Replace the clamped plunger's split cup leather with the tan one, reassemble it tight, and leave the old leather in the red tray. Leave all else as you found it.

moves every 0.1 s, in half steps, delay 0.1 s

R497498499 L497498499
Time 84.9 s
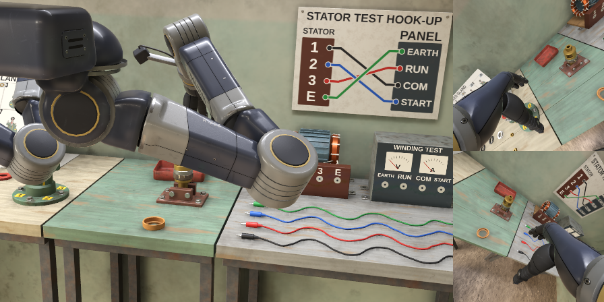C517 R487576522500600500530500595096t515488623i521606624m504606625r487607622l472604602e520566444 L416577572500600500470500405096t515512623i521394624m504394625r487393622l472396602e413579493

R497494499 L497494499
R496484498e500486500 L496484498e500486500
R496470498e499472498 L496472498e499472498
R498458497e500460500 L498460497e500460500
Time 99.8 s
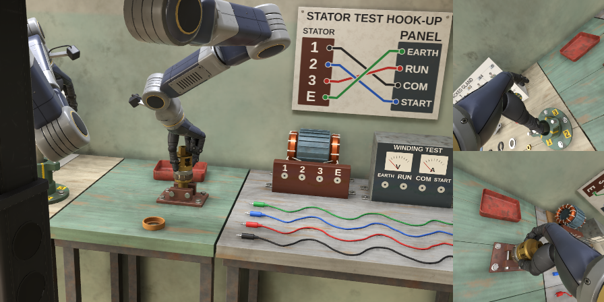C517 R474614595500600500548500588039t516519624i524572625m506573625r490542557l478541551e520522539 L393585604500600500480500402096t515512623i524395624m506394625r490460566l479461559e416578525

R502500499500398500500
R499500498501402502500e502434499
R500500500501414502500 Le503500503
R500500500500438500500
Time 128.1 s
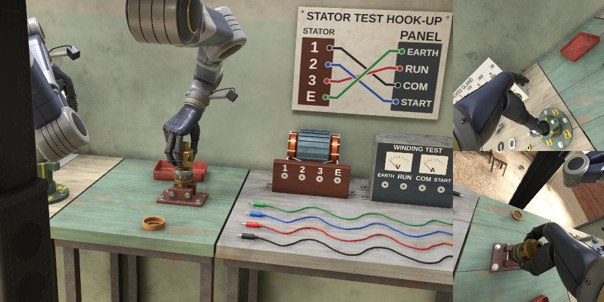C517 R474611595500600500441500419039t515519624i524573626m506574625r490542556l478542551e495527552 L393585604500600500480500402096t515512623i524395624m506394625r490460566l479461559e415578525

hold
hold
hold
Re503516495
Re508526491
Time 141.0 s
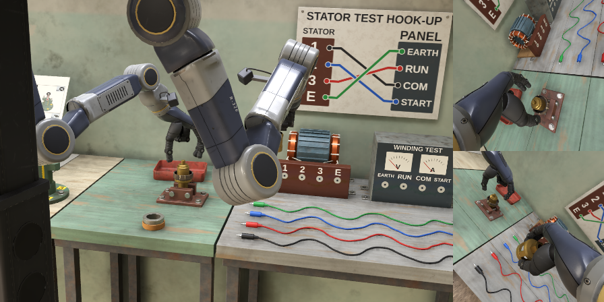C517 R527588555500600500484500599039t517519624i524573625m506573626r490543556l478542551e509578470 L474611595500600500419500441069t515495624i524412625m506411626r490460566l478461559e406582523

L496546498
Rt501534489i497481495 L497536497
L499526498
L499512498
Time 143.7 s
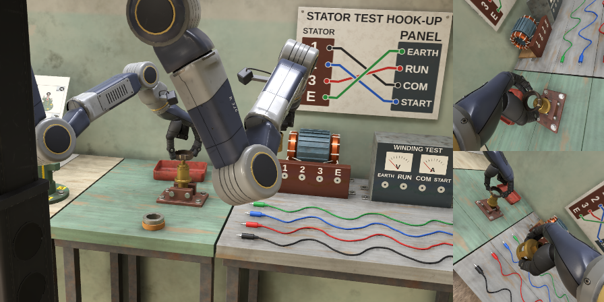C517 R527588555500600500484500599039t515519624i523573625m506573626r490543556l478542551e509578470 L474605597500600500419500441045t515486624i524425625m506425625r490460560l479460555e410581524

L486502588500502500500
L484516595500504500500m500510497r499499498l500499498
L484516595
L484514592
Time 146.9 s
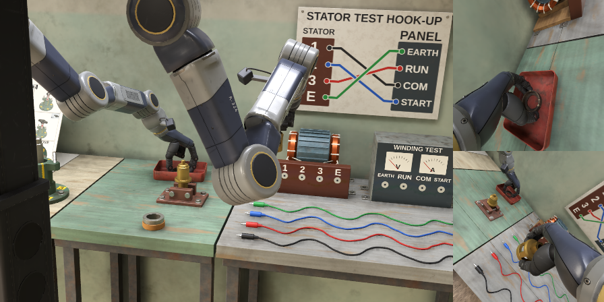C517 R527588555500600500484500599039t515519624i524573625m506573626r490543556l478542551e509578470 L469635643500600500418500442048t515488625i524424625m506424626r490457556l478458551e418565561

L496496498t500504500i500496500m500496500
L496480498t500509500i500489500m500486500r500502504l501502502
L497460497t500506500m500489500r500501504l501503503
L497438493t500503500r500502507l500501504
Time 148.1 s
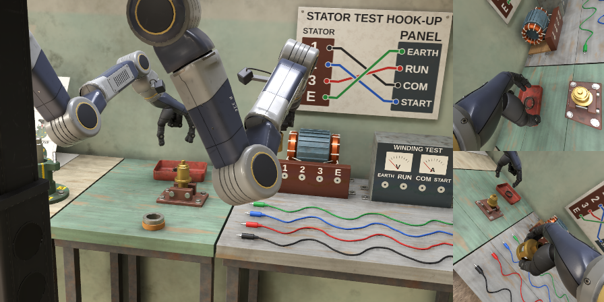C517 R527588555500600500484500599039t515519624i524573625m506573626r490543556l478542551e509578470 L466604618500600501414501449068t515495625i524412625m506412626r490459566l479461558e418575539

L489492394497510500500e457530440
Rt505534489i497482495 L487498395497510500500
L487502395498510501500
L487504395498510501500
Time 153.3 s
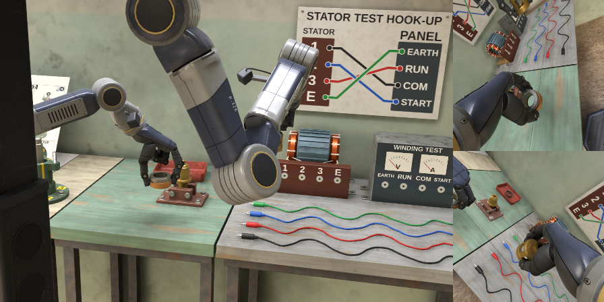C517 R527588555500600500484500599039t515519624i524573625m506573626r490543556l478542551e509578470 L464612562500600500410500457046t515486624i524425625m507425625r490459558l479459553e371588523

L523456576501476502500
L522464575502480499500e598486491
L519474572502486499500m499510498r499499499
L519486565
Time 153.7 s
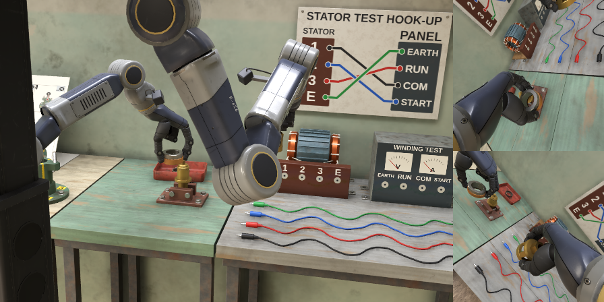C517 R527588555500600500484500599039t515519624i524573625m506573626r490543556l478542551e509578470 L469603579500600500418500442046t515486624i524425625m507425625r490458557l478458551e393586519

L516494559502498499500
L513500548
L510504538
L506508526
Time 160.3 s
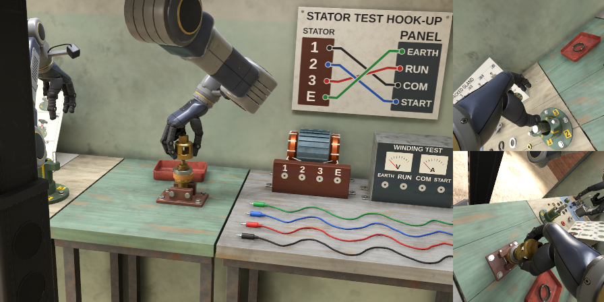C517 R474606595501600500406501465039t515519624i524573625m506573626r490543556l478542551e511551534 L393584604500600500481500402068t515495624i524412626m506412625r490460566l478461560e392587526

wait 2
Re511478507
Re520462509
Re520458512
Re517458512
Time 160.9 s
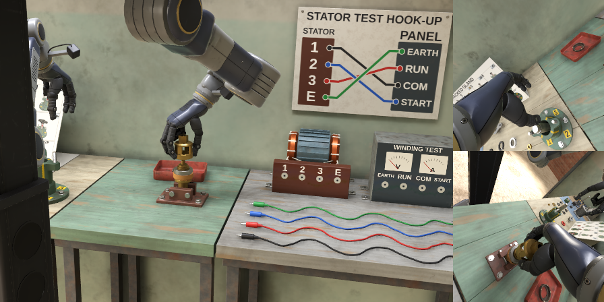C517 R474606595501600500406501465039t515519624i524573625m506573626r490543556l478542551e514547534 L393584604500600500481500402068t515495624i524412626m506412625r490460566l478461560e392586526

Re513458513
Re510454515
Re507456515
Re503460513
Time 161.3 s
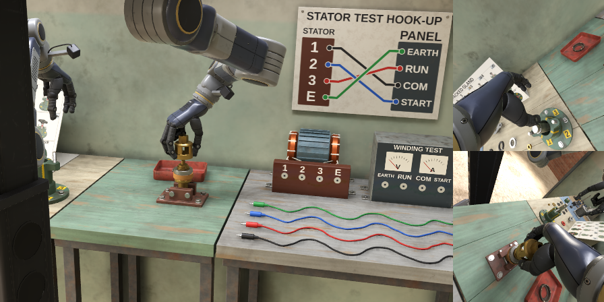C517 R474607595501600500406501465039t515519624i524573625m506573626r490543556l478542551e517537537 L393584604500600500481500402068t515495624i524412626m506412625r490460566l478461560e392587526

Re498456517
Re494456518
Re491460518 Le506498498
Re488462517
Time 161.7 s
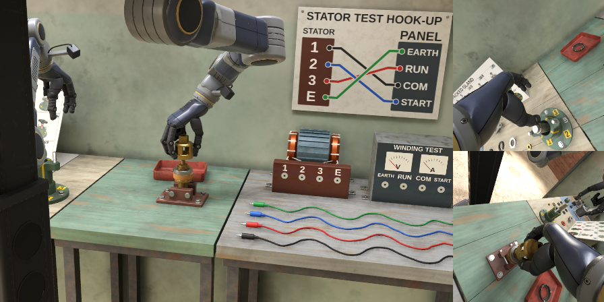C517 R474606595501600500406501465039t515519624i524573625m506573626r490543556l478542551e517525541 L393584604500600500481500402068t515495624i524412626m506412625r490460566l478461560e392586525

Re487462516
Re482464519
Re480464516
R500498497500494500500e477478516
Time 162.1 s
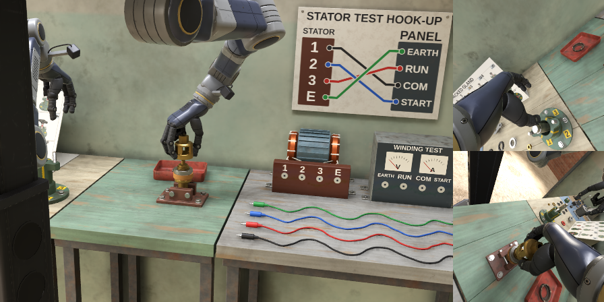C517 R474607595501600500406501465039t515519624i524573625m506573626r490543556l478542551e515519543 L393584604500600500481500402068t515495624i524412626m506412625r490460566l478461560e394587526

R499502496498480501500e473512517
R498506494498470501500
R498510494500466500500e470536514
R499510496500466500500e469536509
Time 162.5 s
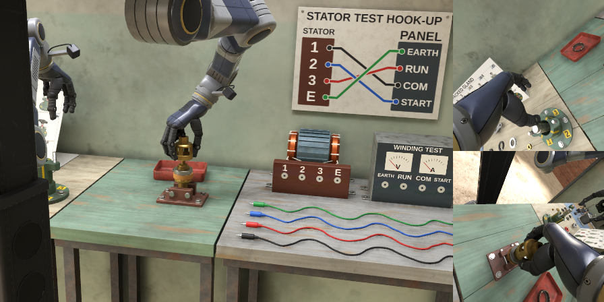C517 R474608595500600499412500453039t515519624i524573625m506573626r490543556l478542551e510519547 L393584604500600500481500402068t515495624i524412626m506412625r490460566l478461560e393586526

R499510496500466500500
R499510496500466500500
R499510496502466499500
R499510496502468499500
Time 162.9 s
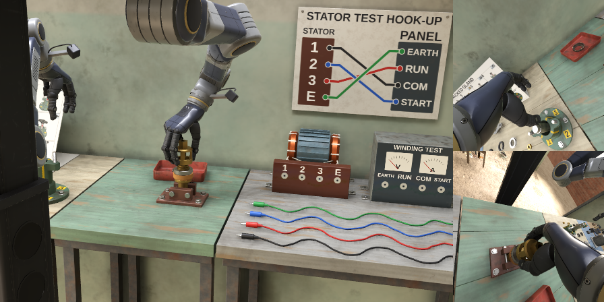C517 R474610594500600500427499431039t515519624i524573625m506573626r490543556l478542551e502525550 L393584604500600500481500402068t515495624i524412626m506412625r490460566l478461560e393586526

R500508497500470500500
R500506497500482500500
R499502498500506500500
R499502498500536500500
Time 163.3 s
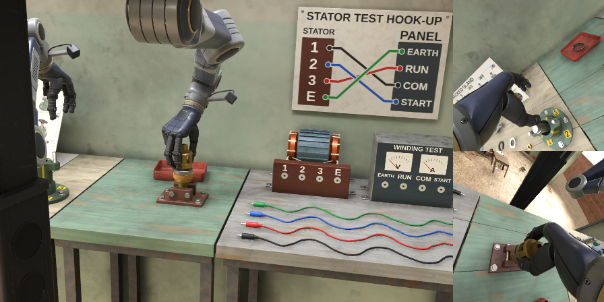C517 R474613594500600500443500418039t516519624i524573625m506573626r490543556l478542551e494528552 L393584604500600500481500402068t515495624i524412626m506412625r490460566l478461560e393586526

R502502499502574499500
R502502499502600499500
R502502499500608500500e607470442
R502502499500610500500t501534489i497482496
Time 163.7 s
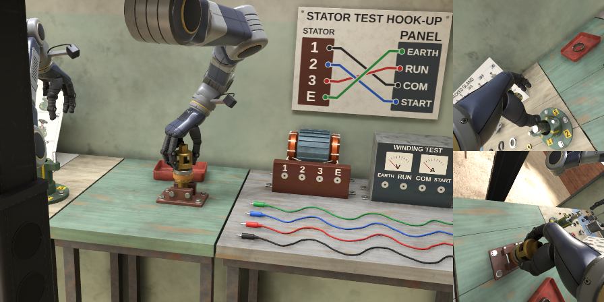C517 R473613594501600500411501454039t516519624i524573625m506573625r490543556l478542551e510525545 L393584604500600500481500402068t515495624i524412626m506412625r490460566l478461560e393586526

R502500499501610502500
R502500499501608502500
R500500500500608500500
R502500499500592500500
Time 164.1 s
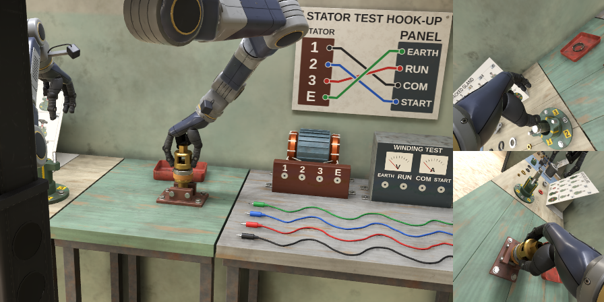C517 R473613594500600500406500534039t515519624i523573626m506573626r490543556l478542551e527516534 L393584604500600500481500402068t515495624i524412626m506412625r490460566l478461560e393586526

R502500499501554502500
R502500499502524499500
R500500497502514499500
R502500499500514500500
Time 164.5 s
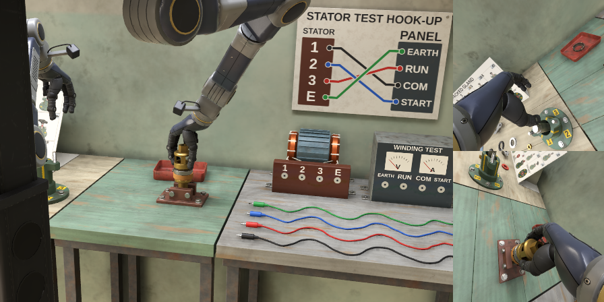C517 R473613594500600500431500573039t514519624i523573626m506573626r490543556l478542551e525505535 L393584604500600500481500402068t515495624i524412626m506412625r490460566l478461560e393586526

R502500499500514500500
R500500497500514500500
R502500499499514498500
R502500499499514498500
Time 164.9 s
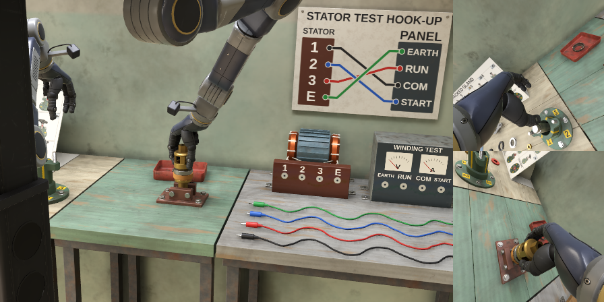C517 R473613594499600500440500580039t514519624i523573626m506573626r490543556l478542551e523502537 L393584604500600500481500402068t515495624i524412626m506412625r490460566l478461560e393586526

R500500497502514499500
R500498500503514500500
R498498501501514502500e497500503
R502500499500514500500t504534489e504510499
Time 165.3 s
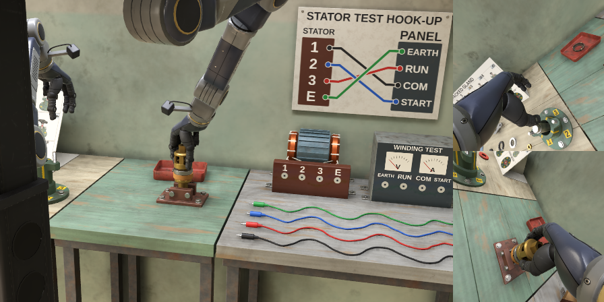C517 R473613594500600501449499586039t514519624i523573626m506573626r490543556l478542551e519499539 L393584604500600500481500402068t515495624i524412626m506412625r490460566l478461560e393586526

R502500499499514498500e504510499
R502500499499514498500
R502500499500532500500
R502500499500570500500e504532502
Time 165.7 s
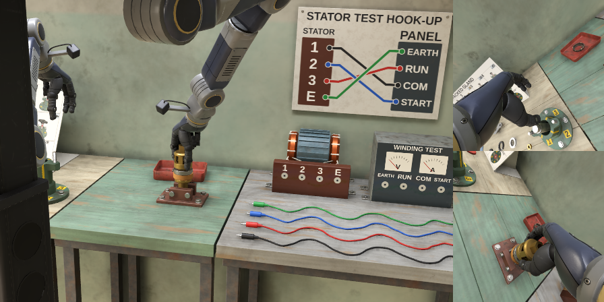C517 R473613595500600500461500592039t515519624i523573626m506573626r490543556l478542551e520501539 L393584604500600500481500402068t515495624i524412626m506412625r490460566l478461560e393586526

R500500500500596500500
R500500497500602500500e501582507
R500500497499602498500
R500500497499604498500
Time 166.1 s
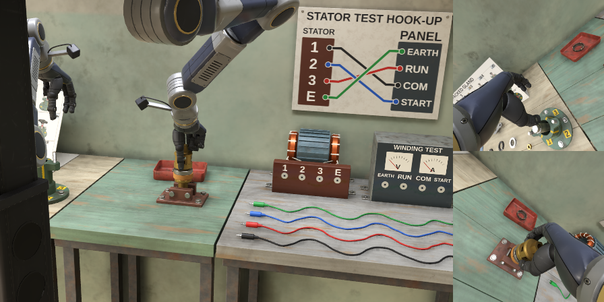C517 R473613595499600500521500598039t515519624i523573626m506573626r490543556l478542551e521511539 L393584604500600500481500402068t515495624i524412626m506412625r490460566l478461560e393586526

R500500497499606498500
R500500497499606498500e432556534
R500500497499606498500
R499500496500606500500e429540526
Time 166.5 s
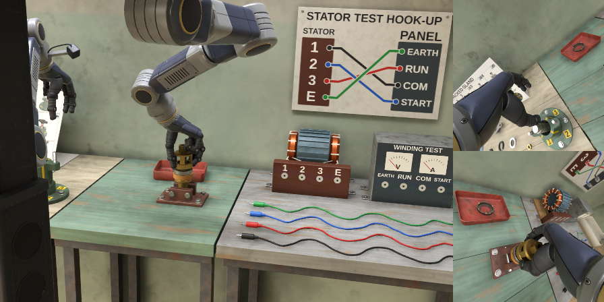C517 R474613595500600500590500543039t515519624i523573626m506573626r490543556l478542551e506528547 L393584604500600500481500402068t515495624i524412626m506412625r490460566l478461560e393586526

R499500496500606500500e431528522
R499500496500606500500
R497498497500606500500e439526513
R499498498500604500500
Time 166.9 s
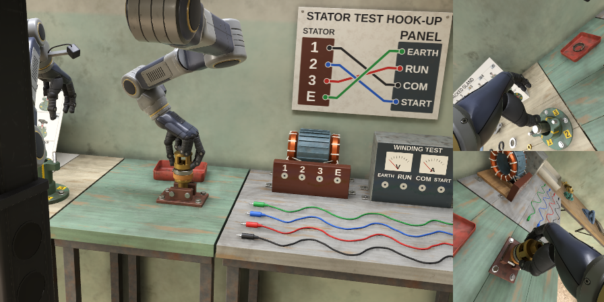C517 R474613595500600500596500472039t515519624i523573626m506573626r490543556l478542551e496533550 L393584604500600500481500402068t515495624i524412626m506412625r490460566l478461560e393586525

R497498497500588500500
R497498497501546502500 L500498497
R499498498501512502500
hold
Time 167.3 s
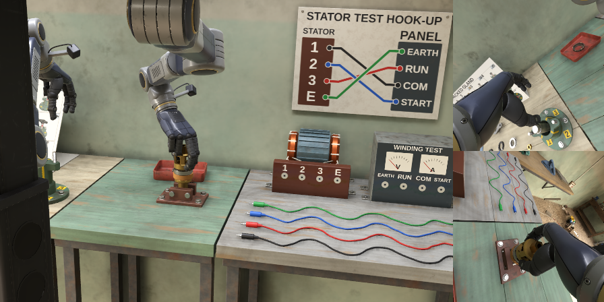C517 R474613594500600499562499422039t515519624i523573626m506573626r490543556l478542551e487537551 L393584605500600500481500402068t515495624i524412626m506412625r490460566l478461560e393586526

hold
R499500498500496500500t502521495i499489498m500490497
R499500498500494500500t500504500i500498500m500498500
R499500498503492500500t500499500i500501500m500501500
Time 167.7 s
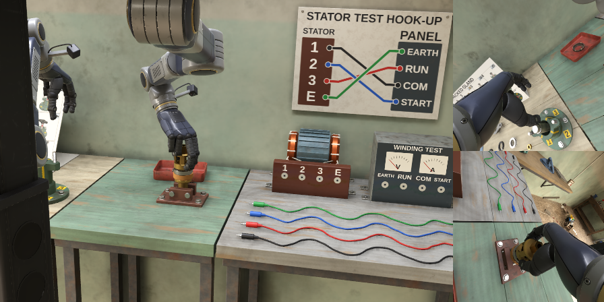C517 R474613594500600499562499422040t516518624i523574626m506573626r490543556l478542551e486537551 L393584604500600500481500402068t515495624i524412626m506412625r490460566l478461560e393586526

R499500498503490500500t499498500i499502500m500503500
R500500500501482502500t499497500i499503500m500504500
R503498500500470500500t499494500i500505500m500506500r500499501l500499501
R503496500502440499500t500491499i501511499m500509499r500500503l500500503e527482499
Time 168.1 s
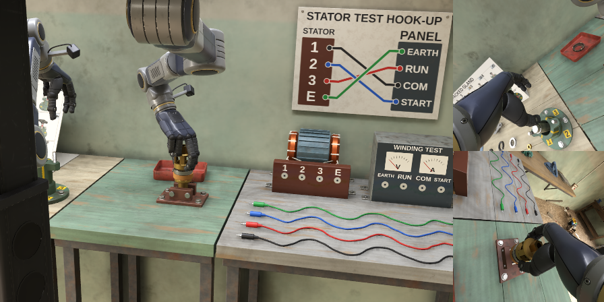C517 R473613594500600499570500429047t516515624i523577626m506577626r490543556l478542551e488536551 L393584604500600500481500402068t515495624i524412626m506412625r490460566l478461560e393586526

R502496499502410499500t500493500i501508499r500499504l500499504
R500498497500396500500t500497500i501504499r500499503l501498506e553470493
R500498497500394500500r500497504
R502498499500396500500i500499500r500498504l501499502e560464485
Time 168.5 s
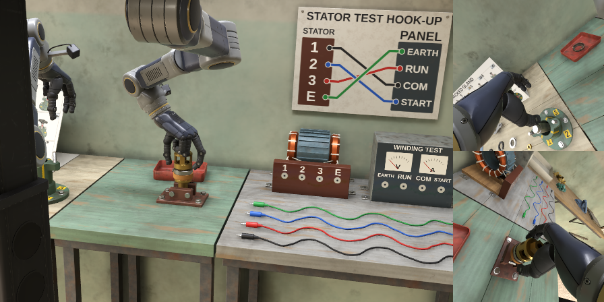C517 R473613595500600500599500489062t515508624i524585625m506585625r490541560l478540556e500530549 L393584604500600500481500402068t515495624i524412626m506412625r490460566l478461560e393586526

R502500499500396500500l500500502e562456481
R500500497500396500500r500500502
R499498496500396500500r500500502e561456471
R500498497500396500500l501500501
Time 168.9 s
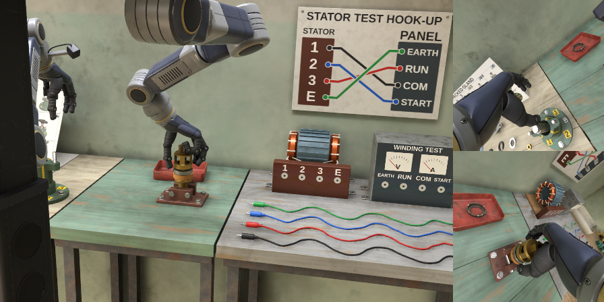C517 R474613595500600500582500557061t515508624i524585625m506585625r490540564l478540559e510523546 L393584604500600500481500402068t515495624i524412626m506412625r490460566l478461560e393586526

R500498497498396501500r500500502e571470451
R499498498500398503500e559462455
R500498500501400502500e533448471
R500498500501402502500e507436489 Le495500497
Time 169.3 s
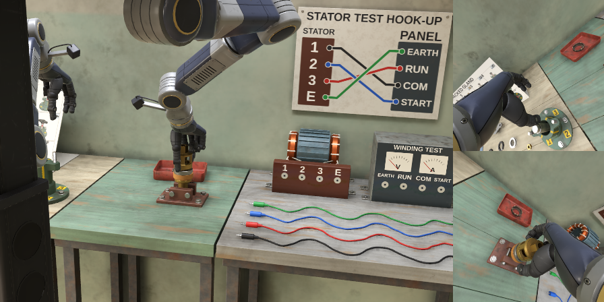C517 R473613594500600499516501599061t515508624i524585625m506585625r490540566l479540559e523514537 L393584604500600500481500402068t515495624i524412626m506412625r490460566l478461560e394586526

R500498500501404502500
R500496503501424502500
R498496504500450503500
R498496504501464502500e485488510
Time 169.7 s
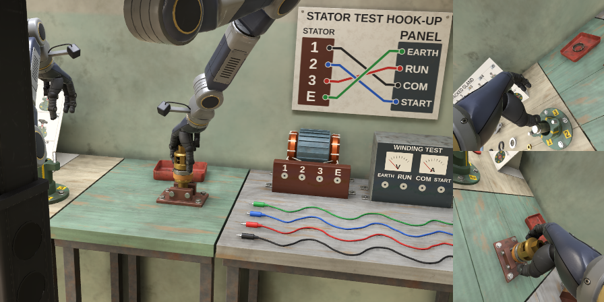C517 R474613594501600500449500586061t515508624i524585625m506585625r490540566l479540560e522501538 L393584604500600500481500402068t515495624i524412626m506412625r490460566l478461560e393586526

R501496502500466500500e498502501
R502500499498466501500
R500500497500466500500
R497498500501446502500e504528502
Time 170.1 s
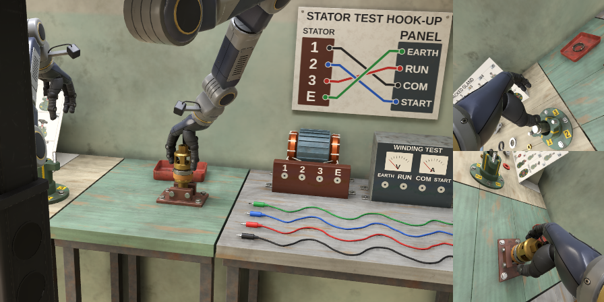C517 R474613594500600500427500569061t515508624i524585625m506585625r490540566l479540560e520501539 L393584604500600500481500402068t515495624i524412626m506412625r490460566l478461560e393586526

R496498501501416502500e510556500
R500498500500400500500e502580506
R502500499499394498500e480592516 Le499500498
R502500496499394498500e448584534
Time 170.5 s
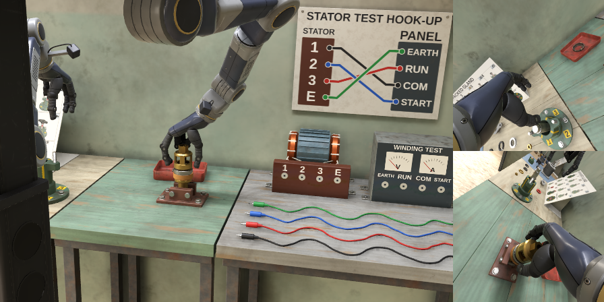C517 R473613595500600501402499517061t515508624i524585625m506585625r490540566l479540560e521511539 L393584604500600500481500402068t515495624i524412626m506412625r490460566l478461560e394587526

R501500494499396498500
R496500495500396500500
R494498499500396500500
R493496498500426500500
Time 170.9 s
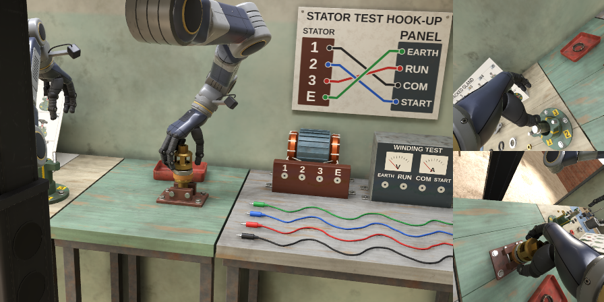C517 R474613594500600500425500433061t515508624i524585625m506585625r490540566l479540560e499527551 L393584604500600500481500402068t515495624i524412626m506412625r490460566l478461560e393587526

R495496497500470500500
R499498496499494498500
hold
R499500498500500500500
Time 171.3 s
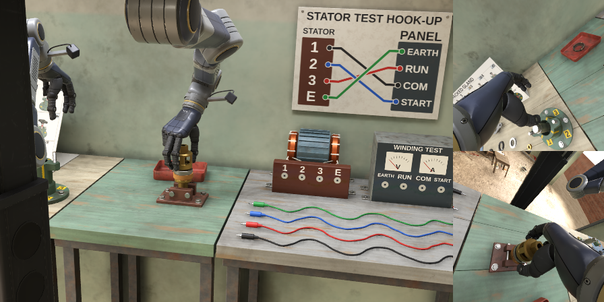C517 R474613594500600500443500418061t515508624i524585625m506585625r490540566l479540560e493528552 L393584604500600500481500402068t515495624i524412626m506412625r490460566l478461560e393586526

hold
R497498497
hold
Rt500502500i500498500m500499500
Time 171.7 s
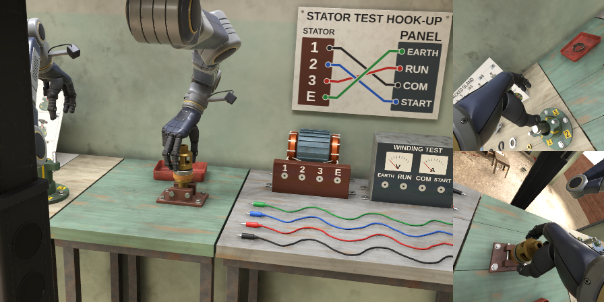C517 R474613595500600500443500418061t515508624i524585625m506585625r490540566l479540560e493529552 L393584604500600500481500402068t515495624i524412626m506412625r490460566l478461560e393586526

Rt500511500i500490500m500490500
Rt500505500i500498500m500498500r500501500
Rt500501500i500499500m500499500
Rt500503500i500495500m500495500
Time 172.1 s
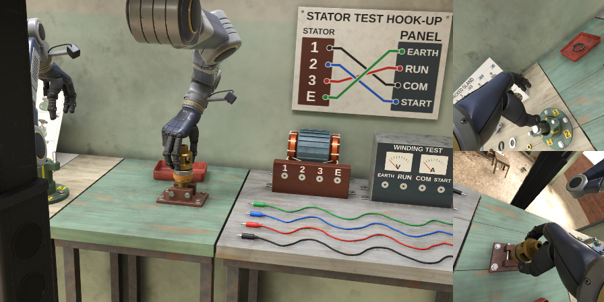C517 R474613595500600500443500418049t515515624i524578625m506579625r490540566l479540560e493529552 L393584604500600500481500402068t515495624i524412626m506412625r490460566l478461560e393586526

Ri500495500m500495500
Ri500495500m500495500
Rt500504500i500500501m500497500
Rt500508499i500496499m500497499r500500499l500500499
Rt501516497i499491498m500493498r500500497l500500497
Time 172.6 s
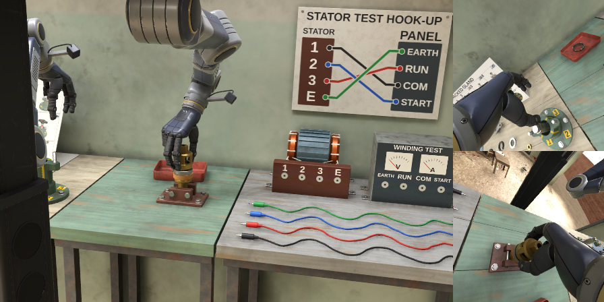C517 R474613595500600500443500418043t515517624i524576626m506576625r490540566l479540559e493529552 L393584604500600500481500402068t515495624i524412626m506412625r490460566l478461560e393586526

Rt502523495i499488498m500490497
R499498496500510500500i499490498r500500497
R499500496500528500500t501523495i499488498m499488497r500500497l501501498
R499500496501556502500m499489497l501501498
R500500497503586500500t502522495i499490498r500500497l501501498
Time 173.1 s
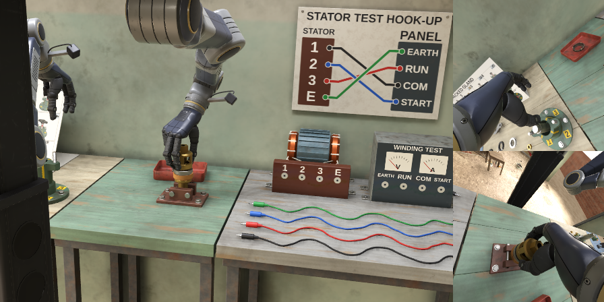C517 R474613595500600499435500424040t515519624i524574625m506574625r490540562l479540556e496528551 L393584604500600500481500402068t515495624i524412626m506412625r490460566l478461560e393586526

R500500497500602500500t502521496m500491498r500500497l500500498
R500500497500604500500t502519496i499492499l500500498e594468445
R499500498501604502500t503518496m500492498r500501497l500500498
R499500498501606502500t503517497i499493499l500501498
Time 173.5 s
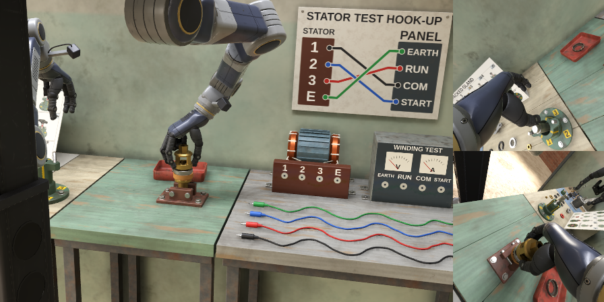C517 R474613594501600499401501485040t514519624i524574625m506574625r490540559l479541554e518521541 L393584604500600500481500402068t515495624i524412626m506412625r490460566l478461560e393586526

R499500498500606500500t503516497m500493498
R499500498500604500500r500501499l500501499
R499500498503582500500t502515497
R499498498502552499500i499493499r499501499l500500499
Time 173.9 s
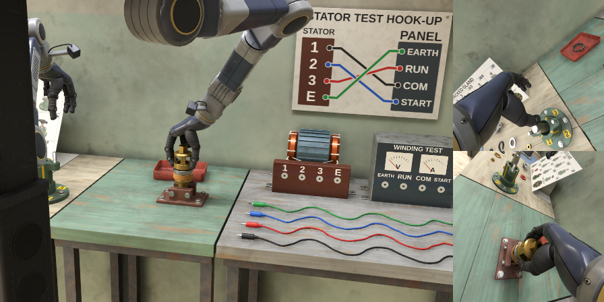C517 R474613594500600499426500567041t515519624i524574625m507575625r490542557l478542552e525506535 L393584604500600500481500402068t515495624i524412626m506412625r490460566l478461560e393586526

R499498498500534500500t503515497r499501499
R499498498500528500500
R499498498502528499500e472480520
R497498500502530499500e483490511 Le499500498
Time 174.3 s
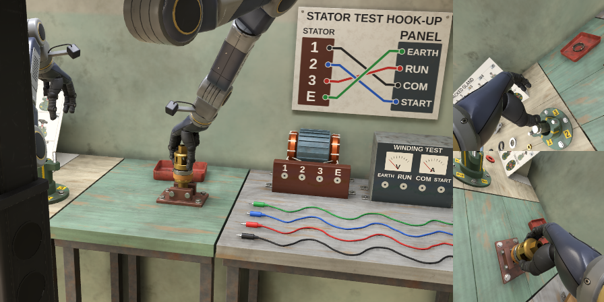C517 R474613594499600500445500583041t515519624i524574625m507575625r490542556l478542551e521501538 L393584604500600500481500402068t515495624i524412626m506412625r490460566l478461560e393586526

R499498498500530497500e494502505
R497498500500552500500
R498498501501584502500e499536506
R497498500500600500500e517580496 Le503500500
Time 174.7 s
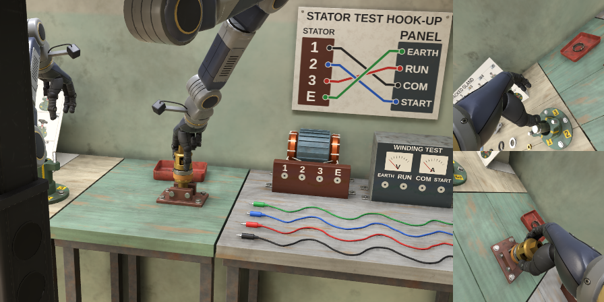C517 R474613595500600500472500596041t515518624i524574625m507574625r490542556l478542551e519500540 L393584604500600500481500402068t515495624i524412626m506412625r490460566l478461560e393586526

R499498498499604498500t503517497m499494499r500501500e512614496
R499498498500606500500
R499498498500606500500
R499498498500606500500e435552537
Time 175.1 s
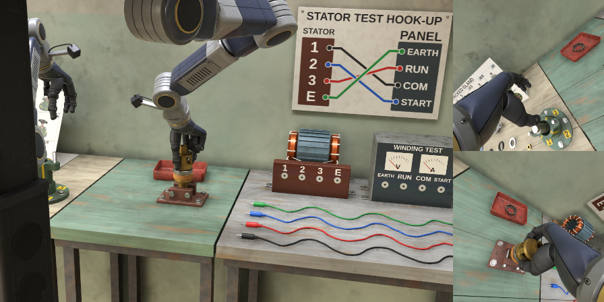C517 R474613594500600500548500588041t516518624i524574625m506574625r490543556l478542551e520520540 L393584604500600500481500402068t515495624i524412626m506412625r490460566l478461560e392586525

R500498500502606499500t501514498
R500498500502604499500e429544529
R500498500500604500500i499493499e429528526
R500498500500606500500t501513498i499494499
